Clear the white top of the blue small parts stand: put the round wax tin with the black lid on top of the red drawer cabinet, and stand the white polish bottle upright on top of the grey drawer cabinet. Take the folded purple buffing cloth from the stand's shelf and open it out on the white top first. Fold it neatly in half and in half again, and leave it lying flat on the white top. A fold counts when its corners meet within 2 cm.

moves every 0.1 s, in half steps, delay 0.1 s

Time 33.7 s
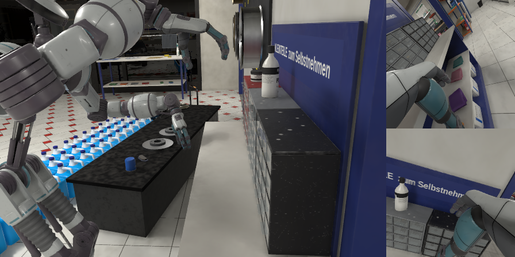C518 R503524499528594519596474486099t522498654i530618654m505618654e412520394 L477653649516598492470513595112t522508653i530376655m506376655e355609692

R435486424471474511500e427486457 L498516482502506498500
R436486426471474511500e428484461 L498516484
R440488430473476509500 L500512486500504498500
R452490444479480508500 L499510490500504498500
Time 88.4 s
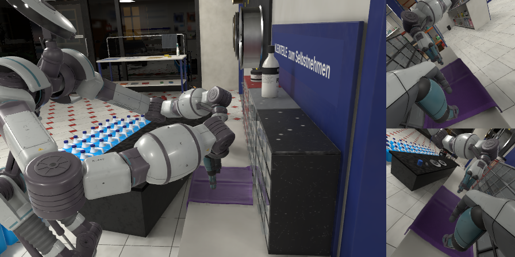C518 R511629499501600507510493599020t521529653i522587654m509554593e421579404 L516629556500600494510506599020t521470653i522413654m509445593e445604658

R496550514500508500500e496514502 L505548491500506502500
R496550514500508500500 L507550491500508500500
R497546512500506500500 L507548491502508500500
R497538512500506500500 L505536493
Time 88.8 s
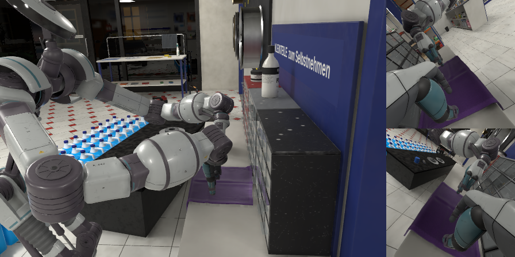C518 R510638502501600506515494599020t521529653i522587654m509554593e420582404 L518638554499600494515506599020t521470653i522413654m509445593e445607654

R499520506 L502520496500502500500
hold
hold
hold
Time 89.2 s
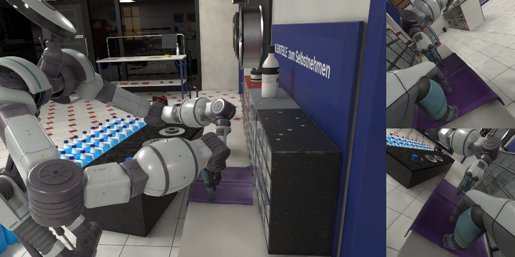C518 R510642503501600506517494598020t521529653i522587654m509554593e420583404 L518642554499600494516506598020t521470653i522413654m509445593e445608653

hold
R500502500
R500504500 L500504500
R500506502 L500506500
R500506500 L500508500
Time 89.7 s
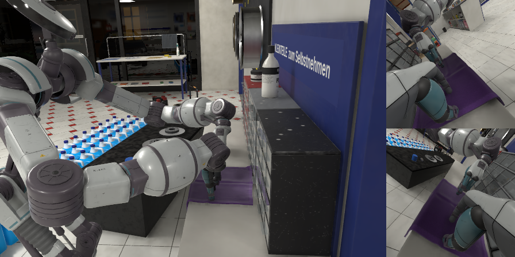C518 R510642503501600506517494598020t521529653i522587654m509554593e420584405 L518642554499600494516506598020t521470653i522413654m509445593e445608653

R500508500 L502506500
Rt500501500 L500508500
hold
R500506500
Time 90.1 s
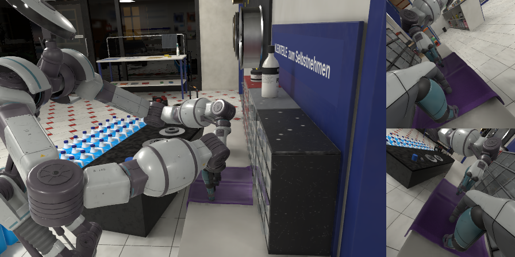C518 R510642503501600506517494598020t521530653i522587654m509554593e420584405 L518643554499600494516506599020t521470653i522413654m509445593e444609653

Rt501500500 Lt500497500i500504500m500500499
Lt501491498i501511498m500501496
Lt501484496i502516496
Lt501487497i502512497m500500496
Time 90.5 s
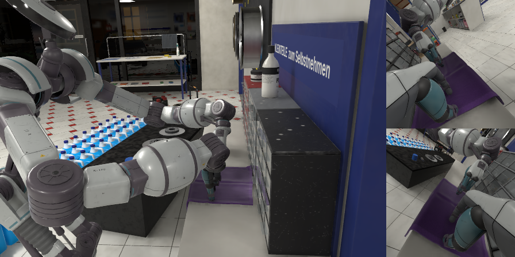C518 R510642503501600506517494598020t521530653i522587654m509554593e420584405 L518643554499600495516505599008t522462651i524423653m509446590e444609653

Lt500496500i500503500m500500496
Rt501501500 Lt500500501i500499501m500500496
R500506502t500504500i500496500 L500504498t501493499i501506499m500500496
R500506504 L500506496t501488497i502512497m500500496
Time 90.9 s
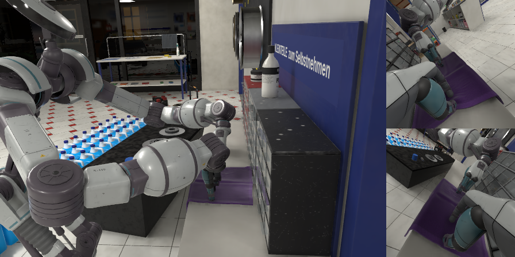C518 R510642503501600506517494598019t521530653i522586655m509554593e420584405 L518643554499600494516506598000t522456651i525428652m509446585e444609653

R501506506t500504500 L501504494t501488497i502512497m500500496
R501506506t500504500i500496500 L501504494t501491497i502509497m500500496
R501506506i500496500 L501504494t501490497i502510497m500499497
R501506506t500504500 L501506494
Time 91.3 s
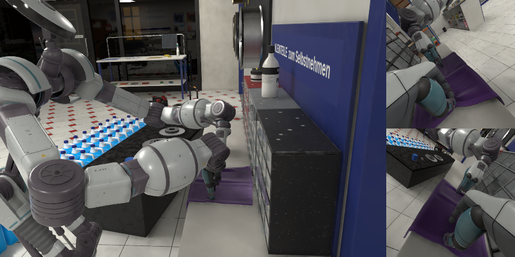C518 R510642504501600506517494598013t521534653i523581655m509554593e420584405 L518644553499600494516506598000t523451650i526433651m509446580e445609652

R501506506t501504500i501496500 L501506494t501490497i501510497m500499498
R501506506t501504500i501496500 L501506494t501489497i501511496m500499499
R502506504t501504500 L501506494t501488497
R502506504t500504500i500496500 L499506494i502511496
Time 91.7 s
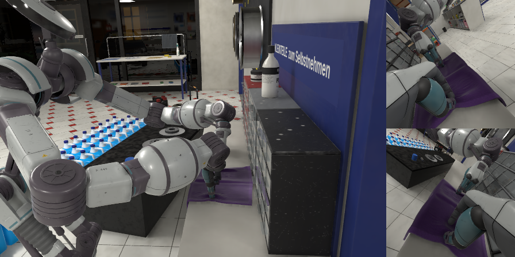C518 R510643505501600506517494598007t521537653i524576655m509554593e421584406 L518644552499600494516506598000t522450651i526435652m509444579e445609652

R502506504t500504500i500496500 L499506494t501487496
R501506506t500505500i500496500 Li501512496
Rt500505500i500496500 L500508496t501487495i501512495
Rt500505500i500496500
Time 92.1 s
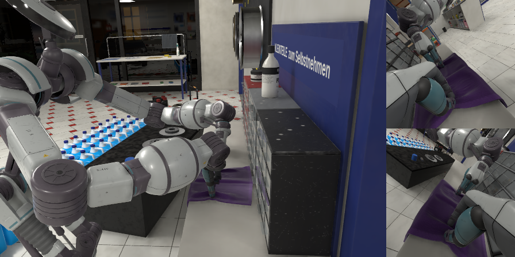C518 R510643506501600506517494598001t521541653i524572655m509554593e421584406 L518644551499600494516506598000t522450651i525435652m509444579e445609651

Rt501505500i501496500 L502506498t502486495i502513495
R502508500t501505500i501495500
Rt501506500i501495500
Rt500506500i500495500
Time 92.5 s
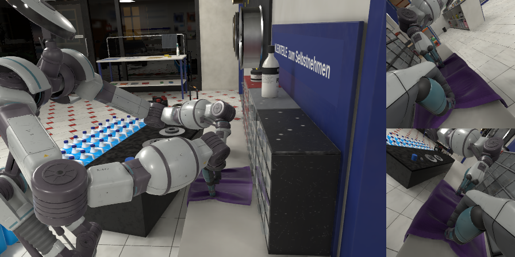C518 R510643506501600506517494598000t521545654i525568656m509554593e421584406 L518643551499600494516506598000t522450651i525436653m509444579e445609651

R500508500t500501499i501494499 Lt502485495
Ri501493498
Rt501509497i501493498
Rt501518495i502486495m500500497 L502498500t502488496i502510496m500500501
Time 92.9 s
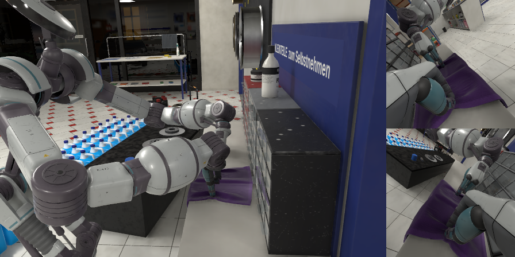C518 R510643506501600506517494598000t521544654i525566655m509554593e421584406 L518643551499600494516506598000t522449651i525435653m509444579e445609651

Rt503526492i504479492m500499496 L502494500t501501499i500498499m500500502
Rt503526491i504477491 L502490502t500516502i498484502m500500507
Rt502525491m500500496 L502490504504500500500t500521502i497479502m500501508
Rm500500496 L501490506506500499500
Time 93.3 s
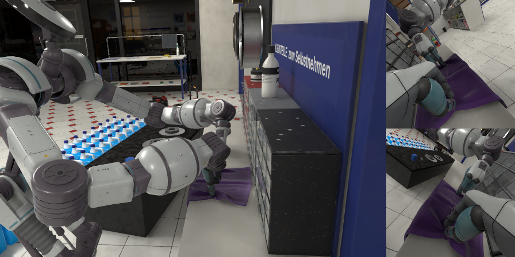C518 R510643506501600506517494598000t520548653i529566656m509553589e421584406 L518642551499600495516505599007t522461653i524422654m509445585e446609651

Rm500500496 L501494506506502499500m500500503
Ri501477490m500500496 L503500506504502498500m500500503
Rm500500496
Rm500500496 L502502500m500500503
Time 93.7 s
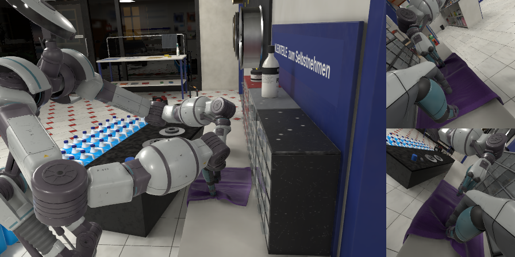C518 R510643506501600506517494598000t519549653i528566656m509554583e421585406 L518641552500600498517502598021t521470653i523414655m509445589e446607652

Rm500500497 Lm500500503
Rm500501497
Lm500500502
Rm500502498
hold
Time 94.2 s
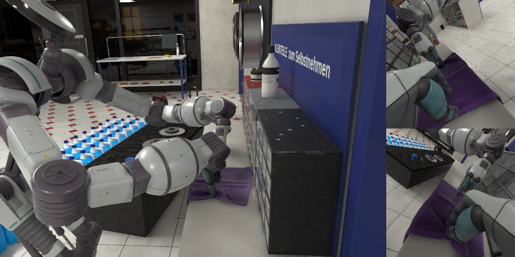C518 R510643506501600506517494598000t519549653i528567656m509556579e421585406 L518641552500600498517502598021t521471653i523414655m509445593e446607652

hold
L498506500
L498510498500498500500
hold
L500504500
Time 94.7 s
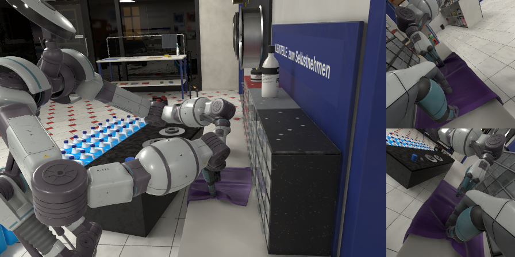C518 R510643506501600506517494598000t519549653i528567656m509556578e421585406 L518642552500600498516502599021t521471653i523414655m509445593e446608652

hold
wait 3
L500504498
L500508498
L500510500
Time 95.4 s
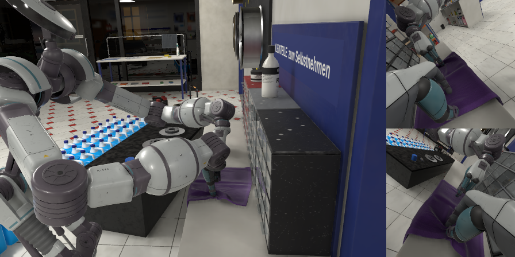C518 R510643506501600506517494598000t519549653i528567656m509556578e421585406 L517643552500600498516502599021t521471653i523414655m509445593e446608652

L502508500
L502510500
hold
hold
Lt500496500i500503500
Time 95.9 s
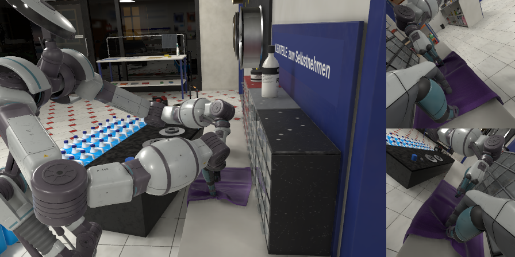C518 R510643506501600506517494598000t519549653i528567656m509556578e421585406 L517643552500600499516501599021t522471653i523414655m509445593e446608652

L500508498t500495500i501505500
L501508494
L501508492t500495500i501505500
L499508494t500495500i500505500
L499508494t500495500i500504500
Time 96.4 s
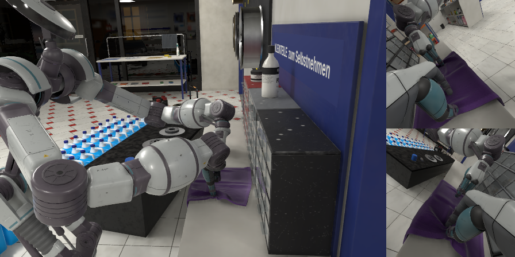C518 R510643506501600506517494598000t519549653i528567656m509556578e421585406 L517643551500600499516501599015t521467654i524419655m509445593e446608651

L499508494t500494500i500505500
L501508494t501494500i501505500
L501508494t500494499i500505500
L499508494t501493499i501505500
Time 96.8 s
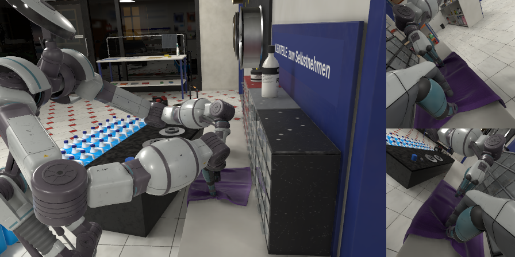C518 R510643506501600506517494598000t519549653i528567656m509556578e421585406 L517643550500600499516501599007t521463654i524425655m509445593e446609650

L499508494i500505500
L499506494t500495500i500505500
L501508494t500496500i501505500
Lt500496500i501506500
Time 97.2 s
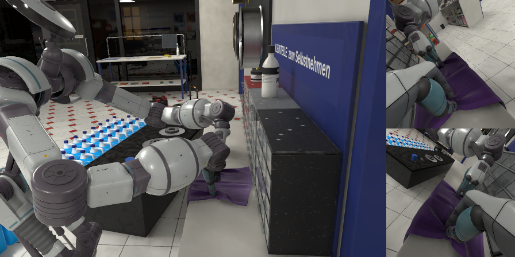C518 R510643506501600506517494598000t519549653i528567656m509556578e421585406 L517643549500600498516502599000t521457653i524430655m509445593e446609650

Lt500495500i501505500
L500508500t500494500i501506499
Lt500496500
L500508500t501490497i501510497m500501499
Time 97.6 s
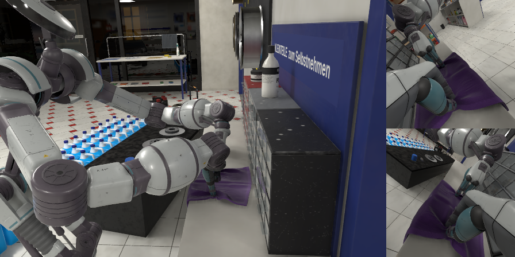C518 R510643506501600506517494598000t519549653i528567656m509556578e421585406 L517643548500600498516502599000t521455654i525434655m509445593e447609649

Lt502481493i503518493m500501496
Lt502475491i504524490
Lm500500496
R500502500 L500504500m500500496
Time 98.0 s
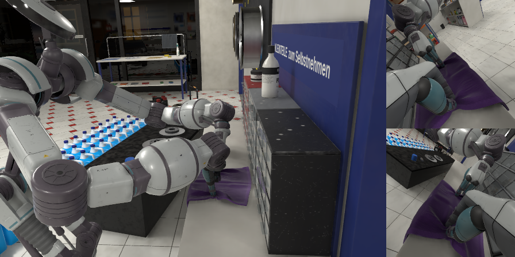C518 R510643506501600506517494598000t519549653i528567656m509556578e421585406 L517643548500600498516502599000t521454654i526436655m509446589e447609649

R500486500 L498486500t502476491m500500496
R498464500 L496464500m500500496
R496436498498498500500 L494436501m500500496
R490420499 L490418501498498502500m500500496
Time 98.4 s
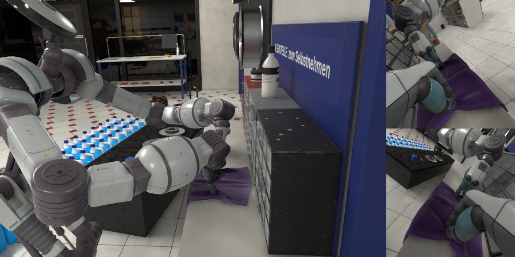C518 R510636506501600506517494598000t519549653i528567656m509556578e421582405 L516637548500600498516502599000t520452653i527436655m509446584e448607650

R488412499498498502500e507458489 L488412501m500500496
R486414498e505458489 L484412498498498502500m500499497
R483414494500496504500e503458488 L478414495498500504500
R473418493500496504500 L470416494498498504500m500498499
